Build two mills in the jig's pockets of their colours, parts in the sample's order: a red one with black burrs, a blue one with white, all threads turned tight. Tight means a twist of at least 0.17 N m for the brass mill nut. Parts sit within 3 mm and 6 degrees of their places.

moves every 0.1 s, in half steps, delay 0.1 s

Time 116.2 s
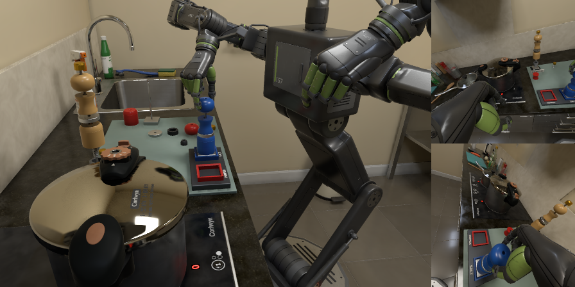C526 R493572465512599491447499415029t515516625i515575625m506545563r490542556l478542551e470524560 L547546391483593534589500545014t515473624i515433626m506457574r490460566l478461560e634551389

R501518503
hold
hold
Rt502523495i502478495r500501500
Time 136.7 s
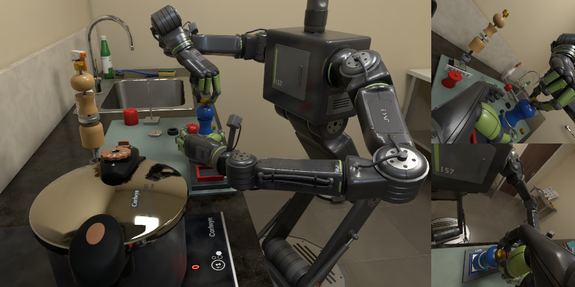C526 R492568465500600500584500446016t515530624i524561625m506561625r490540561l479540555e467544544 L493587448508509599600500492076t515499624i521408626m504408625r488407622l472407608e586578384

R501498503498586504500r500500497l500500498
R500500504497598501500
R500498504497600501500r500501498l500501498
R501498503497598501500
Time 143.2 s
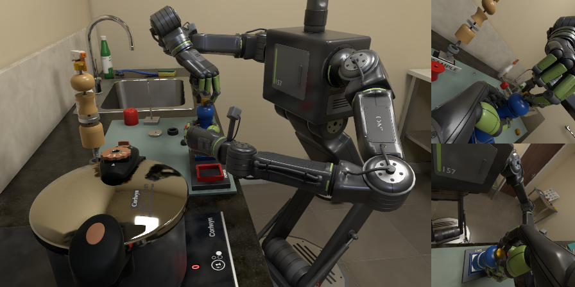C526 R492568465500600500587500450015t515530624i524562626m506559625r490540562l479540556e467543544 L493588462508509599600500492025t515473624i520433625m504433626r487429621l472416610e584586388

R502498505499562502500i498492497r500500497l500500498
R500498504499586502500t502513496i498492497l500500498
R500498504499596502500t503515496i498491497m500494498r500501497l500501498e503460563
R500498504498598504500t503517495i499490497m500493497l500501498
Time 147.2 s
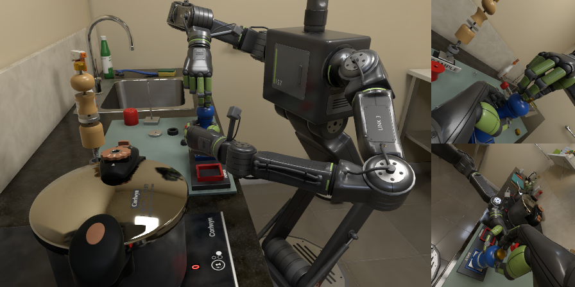C526 R492568465500600501518500402030t516525624i523570626m506569625r490540566l479539559e468530560 L493587463508509599600500492025t515474624i520433625m504433626r488430621l472417610e584586388

R501500503501406498500
R504498502501402498500
R504498502501402498500
R504498502500420500500
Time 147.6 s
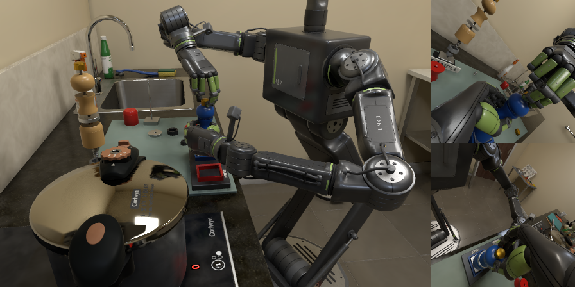C526 R492568465500600501572500431030t516525624i523570626m506569625r490540566l479539559e466539552 L493588463508509599600500492025t515474624i520433625m504433626r488430621l472417610e584586388

R502498501500458500500
L502498505
R502496505 Lm501514494r500503500
hold
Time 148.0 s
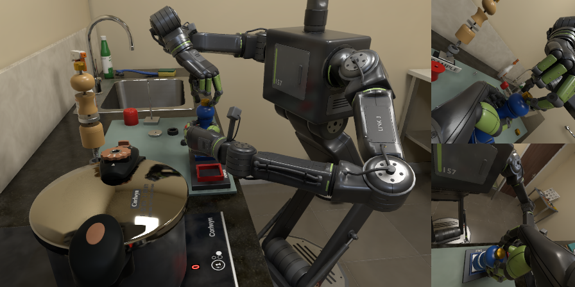C526 R492568465500600500589500453030t516525624i523570626m506569625r490540566l479539559e467542543 L493588463508509599600500492025t515474624i520433625m504433626r487430622l472417610e584586388

R501498503
hold
R501500503
R501500503
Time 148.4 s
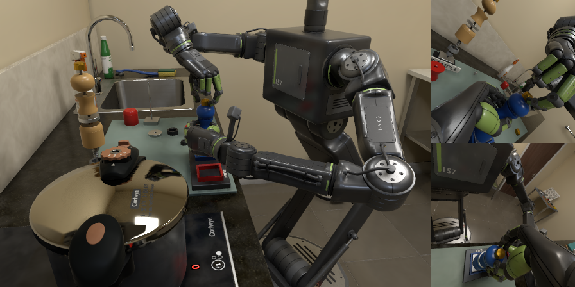C526 R492568465500600501588500453030t516525624i523570626m506569625r490540566l479539559e467542543 L493588462508509599600500492025t515474624i521433625m505434626r487430622l472417610e584586388

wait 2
Rt499504500i500494500m500495500
R502498505
Rt500504500i500493500m500495500
Rt500504500i500493500m500495500
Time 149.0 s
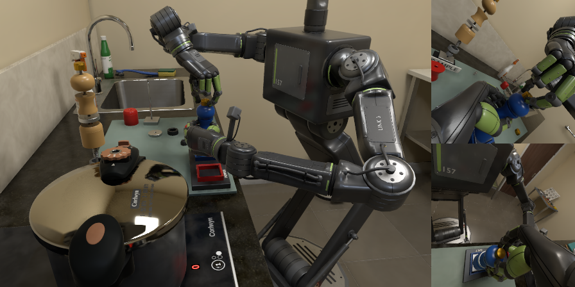C526 R492569465500600501588500453022t515528624i524565626m506565625r490540566l479539559e467542543 L493588462508509599600500492025t515474624i521433625m505434626r487430622l472417610e584586388

Rt500504500i500498499m500494500
Rt500500499i500496499m500499500
R501498503t501507498i499493498m500497498r500500499l500500499
Rt501513496i499490497m500495496r500500497l500500497
hold
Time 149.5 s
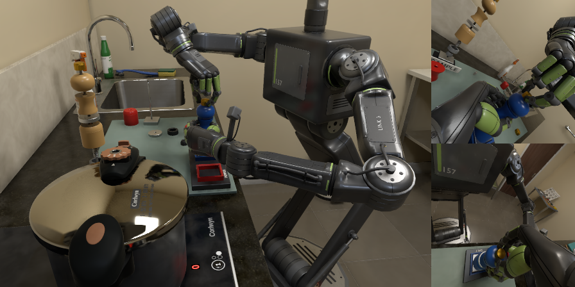C526 R492569465500600501588500453017t515530624i524562626m506562625r490540565l479539559e467542543 L493588463508509599600500492025t515474624i521433625m505434626r487430622l472417610e584586388

R500498504497502501500m499495498r500500497l501500497
R500496504497514501500r500500497
R501496503500532500500r500500497l501501498
R501498503499564502500t502512497m500496499r500500497l500500498e497480553
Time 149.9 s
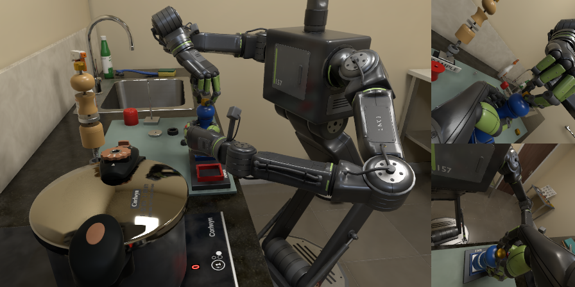C526 R492569465500600500582500443015t514531624i525561626m506561624r490540561l479540555e467542546 L493588462508509599600500492025t515474624i521433625m505434626r487430622l472417610e584586388

R500498504498592504500
R501498507499598502500t503513497i497491498r500501497l500500498e507450569
R500498504497596501500t503515496i497489497m500495498l500501498
R499498502497592501500t503516495i497488496m500494498e518434530
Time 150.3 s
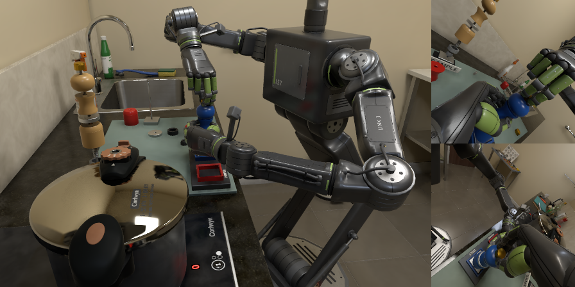C526 R492568465500600500534500406015t515531624i525562626m506561625r491541558l479540553e467535558 L493588463508509599600500492025t515474624i521433625m505434626r487430622l472417610e584586388

R499498502499590502500t503517494r499501499l500501499 Lt502472490i500517495m499514493r501504499
R498498504499590502500r499501499l500501499
R498498504499592502500
R499496502498596504500
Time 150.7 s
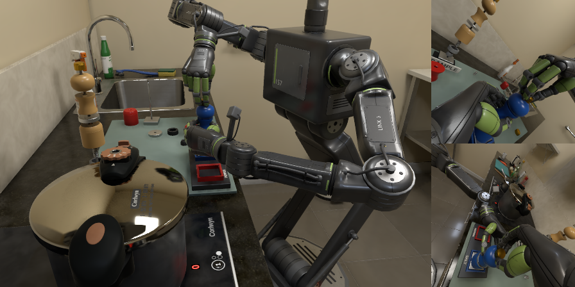C526 R492569466500600500459501409014t515531624i524561626m506560625r490542557l478541551e472518558 L493587463508509599600500492025t515474624i521433625m504434625r488430622l472417610e584586388

R499496502498602504500r500501499e533438429
R499496502496606503500
R499494502496610503500e546452404
R499494502499610502500e555454404
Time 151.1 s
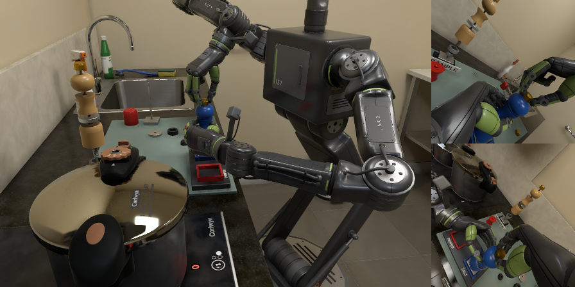C526 R492569465500600500406500465014t515531624i524561626m506560625r490543556l478541551e481506541 L492587463507508599600501492025t515474624i521433625m504434625r488430622l472417610e584586388

R499494502499610502500e559464409
R498492504498612504500
R498492504498612504500
R501494503497606501500e510534433
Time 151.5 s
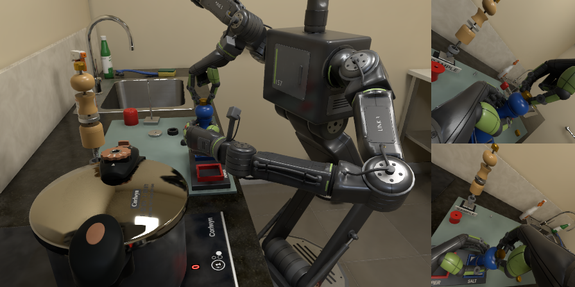C526 R492569465499600500411500546014t514531624i524560626m506560625r490543556l478541551e491502522 L492587462507508599600501493025t516474624i521433625m503434625r488429622l472417610e584587388

R502494501497570501500e493540458
R501494503500528500500
hold
hold
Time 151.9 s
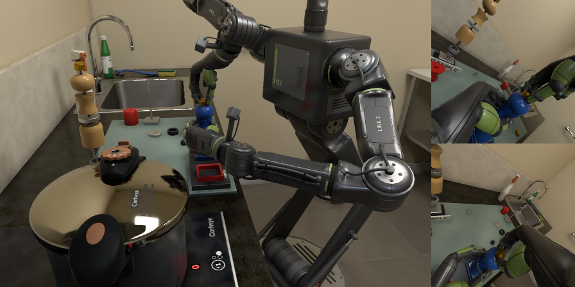C526 R492569465499600500430499572014t513531624i524560626m506560625r490543556l478541551e490507517 L492587462507508599600500493025t516474624i521433625m503434625r488429622l472417610e584586388

hold
hold
R502494501499488497500t504513496i498492497m500496498
R501494503499470497500t501504499i499498499m500499499 Lt500472490i500518494
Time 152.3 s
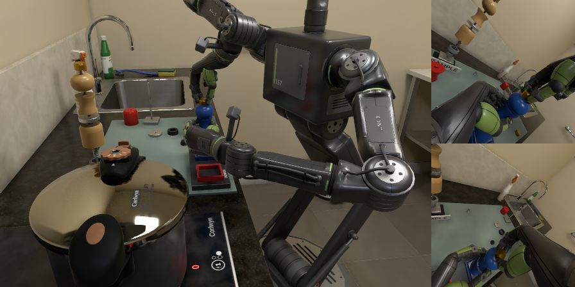C526 R492569465499600500429499571014t513531624i524560626m506560625r490543556l478541551e490507517 L492587462507508599600500493025t516474624i521433625m503434625r488429622l472417610e584586388

R500494504501436498500t500499500i500501500m500501500e509460539
R498494504502406496500t499497500i500503500m500504500e509448561
R503498504503392495500t500497500i500507500m500507500r500500501
R503500504503392495500t501496499i500508500m500508500r500498503l501498503
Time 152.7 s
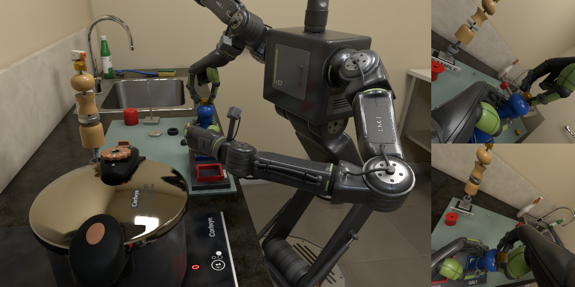C526 R492568465499600500401499514025t514524625i524564626m506564625r490542556l478541551e489500529 L493587463508509599600501492025t515474624i521433625m503434625r488429622l472417610e584587388

R501502503503390495500r500498506l500498505
R504502502503388495500t501498500r500499504
R505502503502388496500
R505500503500390496500t501502501r500500502l501500502
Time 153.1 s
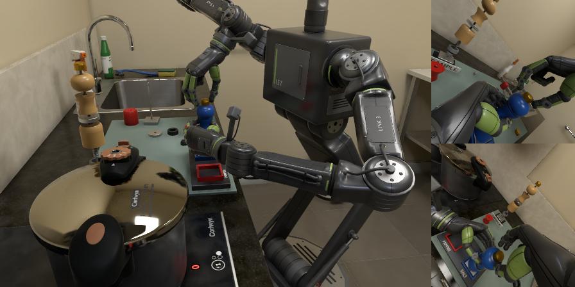C526 R492569465499600501423500436033t515521624i524569626m506570625r490541561l478539556e478509549 L493587463508509599600500492026t515474624i521433625m503434625r488430622l472417610e584586388

R505500503500398496500t500503500e464562574
R505500503500404496500r500500502l501500502
R504498500500408496500r500500502l500500502
R504498500499410497500r500500502e475574514
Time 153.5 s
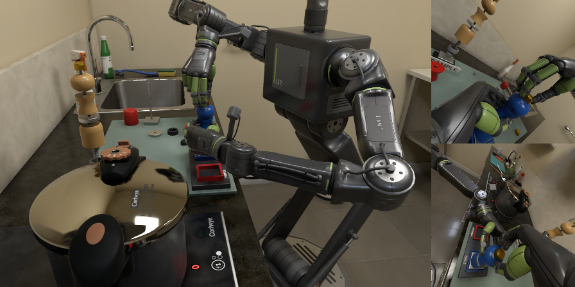C526 R492569465500600501486501401031t515524624i524569626m506570625r490541564l479539558e471522561 L493587463508509599600500492026t515474624i521433625m503434625r488430622l472417610e584586388

R504498500499410497500r500500502l500500502e471600487
R502498501501404498500e475604462
R501500503501398498500
R502498501501394498500
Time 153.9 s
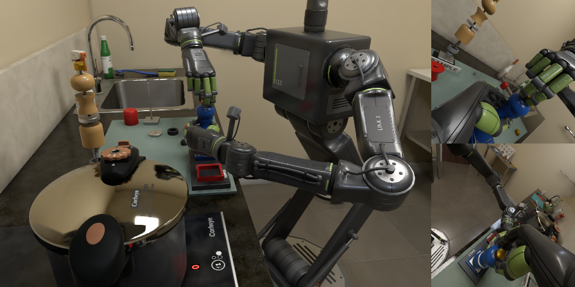C526 R492569465500600500546500411031t515524624i524569626m506570625r490541566l478539560e467537557 L493587463508509599600500492026t515474624i521434625m503434625r488430622l472417610e584586388

R502496501501400498500
R504498502500436500500
hold
R502498505500498500500
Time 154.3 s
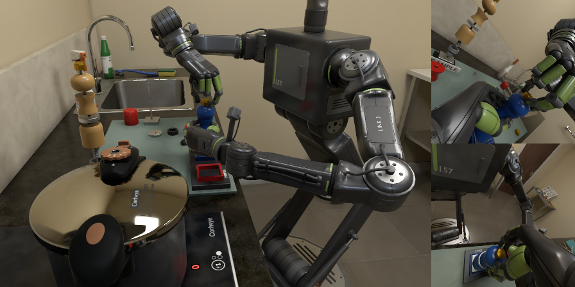C526 R492569465500600500587500452031t515524624i524569626m506570625r490541566l478539560e467545543 L493588462508508599600500492026t515474624i521434625m503434625r488430622l472417610e584586388

hold
hold
hold
hold
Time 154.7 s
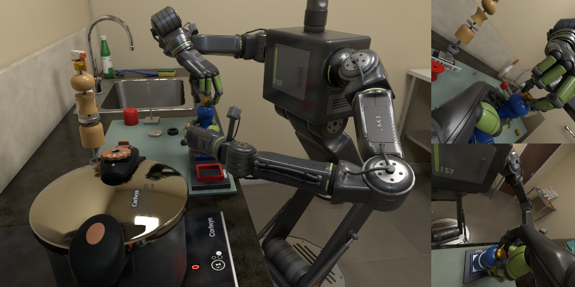C526 R492569465501600500587500451031t515524624i524569626m506570625r490541566l478539560e467545543 L493587463508509599600500492026t515474624i521434625m503434625r488430622l472417610e584586388

hold
R501498503i500498500m501499500
Rt500504500i500494500m501495500
hold
Rt500504500i500494500m500495500 Lt500471490r499502500
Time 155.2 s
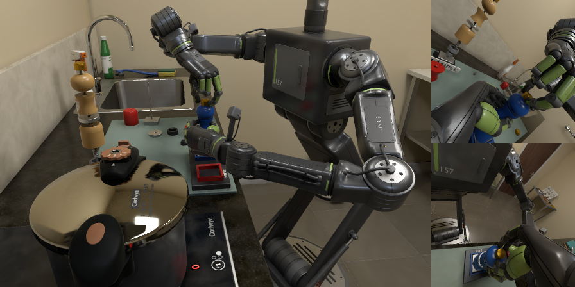C526 R492569465500600500587500451025t515526624i524566626m507567625r490541566l478539560e467545543 L493587463508509599600500492026t515474624i521434625m503434625r488430622l472417610e584586388

Rt500504500i500494500m500495500
Rt500504500i500498500m500495500
Rt500499500m500495500
Rt500504499i499495499m499498499l500500499 Lr501504499
Rt501511497i498491498m499496498r500500498l501500497
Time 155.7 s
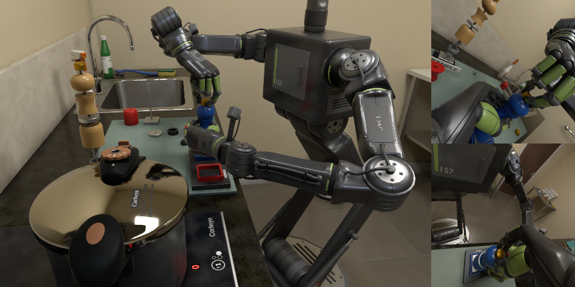C526 R492569465500600500587500451018t515529624i524561626m506562626r490541566l478539559e467545543 L493587463508509599600500492026t515474624i521434625m503434625r487430622l472417610e584586388

Rt501514496i498491497m499495497r500500497
Rr500500497l501501497
R501498503499508502500t501513497i499490497m500494498r500500497l501500497
R501498503499522502500r500500497l500500498
R500498504499550502500t501514496r500500497l500500498e496490543 Lr500503500
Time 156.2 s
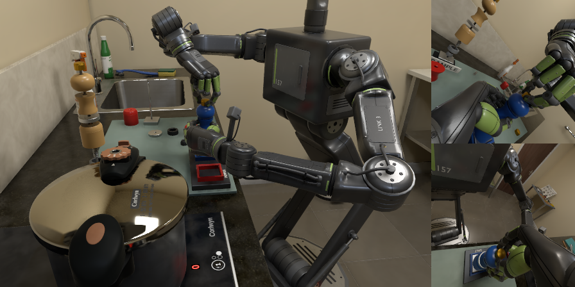C526 R492569465500600500583500445015t514530624i525561626m506560625r490540561l479539555e467544545 L493587462508509599600500492026t515474624i521434625m503434625r488430622l472417610e584586388

R500498504499584502500
R500498504497600501500t503514496i497490497r500501497l500501498e501460571
R500498504496600503500t504516495i497489496m500494497l500501498e509442557
R500498504498594504500t504518495i497488496m500493497r500501498l500501498
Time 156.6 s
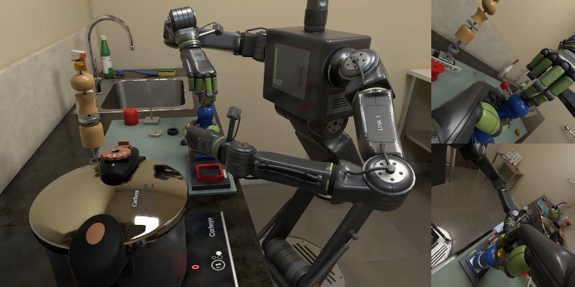C526 R492569465500600500530500405014t514531624i525560626m506560625r490541558l479540553e467536559 L493587463508509599600500492026t515474624i521434625m503434625r487430622l472417610e584586388

R498498504497592501500t504518494r499501498
R499498502497592501500l500501499e516442495
R499498502499596502500
R499496502499598502500
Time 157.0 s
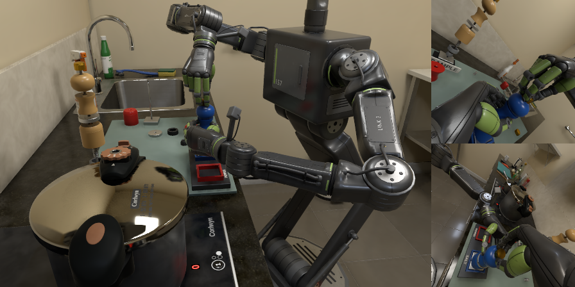C526 R492569465500600500470500405014t514531624i525560626m506560625r490542556l478541551e469527560 L493587463508509599600500492026t515474624i521434625m503434625r487430622l472417610e584586388

R497496501498602504500e525440430
R497496501498606504500
R498494504496608503500e547438410
R498494504496610503500
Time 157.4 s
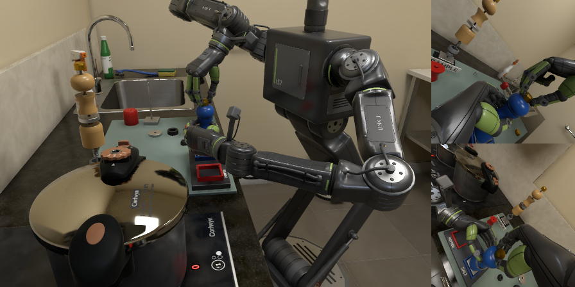C526 R492569465500600500407500463014t514530624i525560626m506559625r490542556l478542551e478510541 L492587462508508599600500492026t515474624i521434625m503434625r487430622l472417610e584586388

R498494504499610502500e554462411
R498494504499610502500e568454418
R498494504498610504500e567462429
R501492503496606503500e525518434
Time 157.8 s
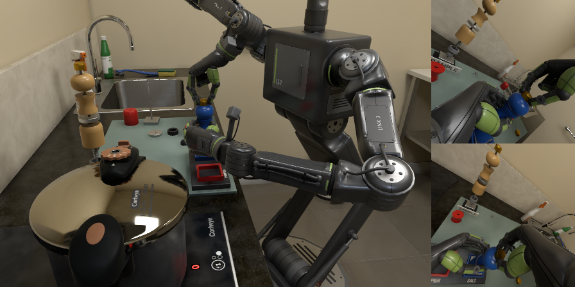C526 R492569465500600500409500543014t513530624i525559626m506559625r490542556l478542551e491502523 L492587462507508599600500493025t515474624i521433625m503434625r487430622l472417610e584586388

R501492503497576501500e494544456 Lr500505499
R499494502500532500500t507519494r500501500e491526482
hold
hold
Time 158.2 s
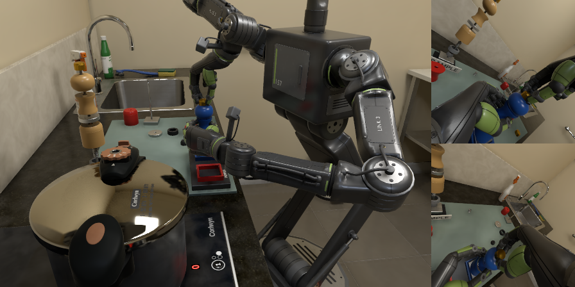C526 R492569465499600500429499571014t513530624i525559626m506560625r490542556l478542551e490507518 L492587462507508599600500493025t515474624i521433625m503434625r487430622l472417610e584586388

hold
hold
R499494502499488497500t505515496i498491497m500495498
R499494502499468497500t502505499i499497499m500498499e496490516
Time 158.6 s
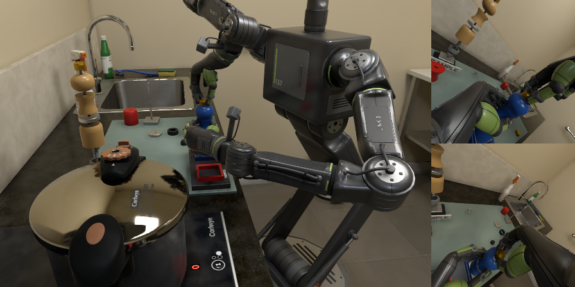C526 R492569465499600500428499570014t514530624i525559626m506559625r490543556l478542551e490507517 L492587462507508599600500493025t515474624i521433625m503434625r487430622l472417610e584586388

R498494504499436497500t500499500i500501500m500501500e511458540
R500496504502408496500t499497500i500503500m500504500e507450560
R502498505503394495500t499497499i500506500m500506500
R503500504503390495500t501496499i500510500m500509500r500499502l501498502
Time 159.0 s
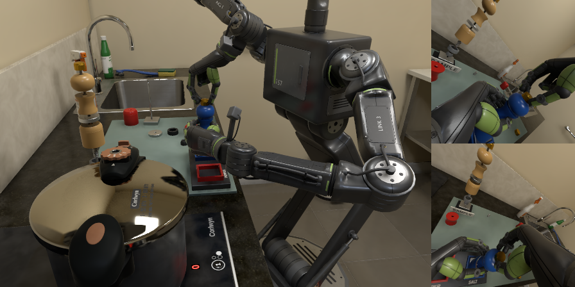C526 R492569465499600500403499523023t514524625i525561626m506562625r490543556l478542551e491500525 L493587463508508599600501492026t515474624i521434625m503434625r487430622l472417610e584586388

R503502504503390495500m500506500r500498506l501497503
R504502502502390496500t501498500i499504499r500499504l500498505
R506502501500390496500t501501500
R508500502500392496500t501503500r500500502l501500503
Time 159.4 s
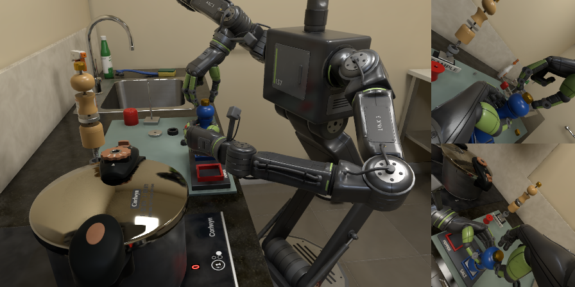C526 R492569465500600501423500436033t515521624i524569625m506569625r490541561l478539556e478509549 L493587463508509599600500492026t515474624i521434625m503434625r487431622l472417610e584586388

R505500503502398496500l501500502
R504500502502404496500r500500502
R504498502500408496500r500500502l500500502
R504498502497412496500r500500502
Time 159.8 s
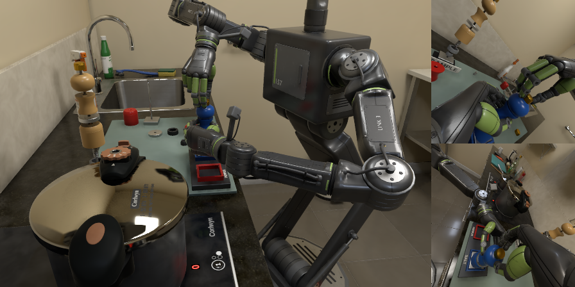C526 R492569466500600501487501401030t515524624i524570625m506569625r490541563l479539558e471522561 L493587463508509599600500492026t515474624i521434625m503434625r487431622l472417610e584586388

R504498500499412497500r500500502e473590491
R504498502501406498500e475604462
R502498501501400498500r500499501
R502498501501394498500
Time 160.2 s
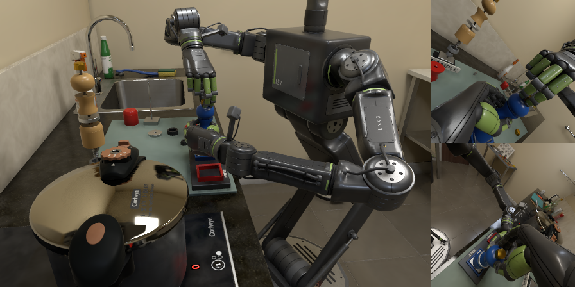C526 R492569466500600500554500416030t515524624i524570625m506569625r490541565l478539559e466541554 L493587463508509599600500492026t515474624i521434625m503434625r487431622l472417610e584586388

R504498502501400498500
R504498502500436500500
hold
hold
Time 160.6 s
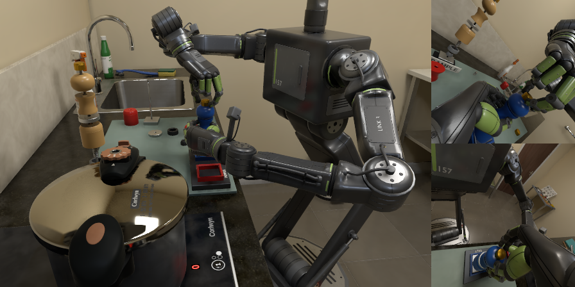C526 R492569465500600500587500451030t515524624i524570625m506569625r490540566l478539559e467545544 L493587462508508599600500492026t515474624i521434625m503434625r487431622l472417610e584586388

R500498504500500500500
hold
R501498503
hold
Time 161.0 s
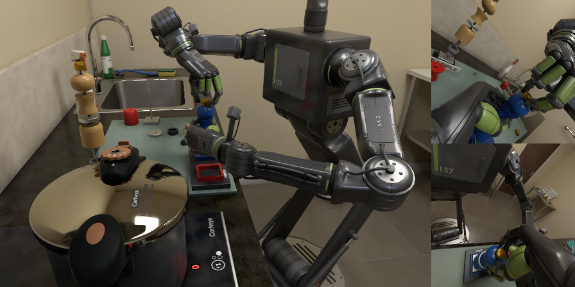C526 R492569465500600500587500451030t515524624i524570625m506569625r490540566l478539559e467545544 L493587462508509599600500492026t515474624i521434625m503434625r487431622l472417610e584586388

hold
hold
R502496505
hold
R503498504
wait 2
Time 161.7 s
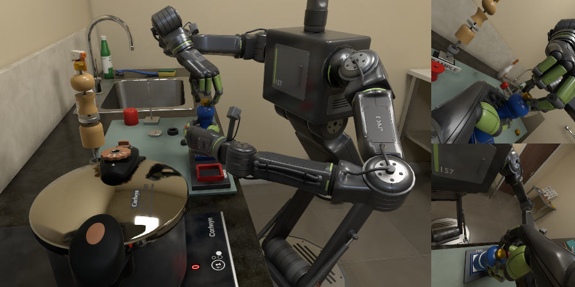C526 R492569466500600500587500451030t515524624i524570625m506569625r490540566l478539559e467544544 L493587462508509599600500492026t515474624i521434625m503434625r487431622l472417610e584586388

Rt500504500i500496500m500495500
hold
Rm500495500
Rt500503500i500496500m500495500
Rm500495500
